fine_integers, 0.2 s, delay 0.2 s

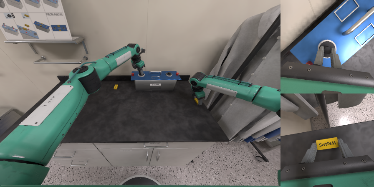R 645 -444 19, 2 -39 -92, -100 -2 -1, 59. L 844 -6 147, 23 -26 -94, -77 -64 -1, 19. Base. Head 0 41. Camera 140 -2 536, 75 0 -66, 0 -100 0
64501,-44379,1935,20210,-19931,4191,5922,84413,-646,14742,26837,-12626,4776,1870,0,0,0,17,7205

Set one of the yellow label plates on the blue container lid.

64520,-44373,1926,20205,-19929,4193,5637,84377,-675,13339,26848,-12608,4689,0,-4,-1,-4,23,7204
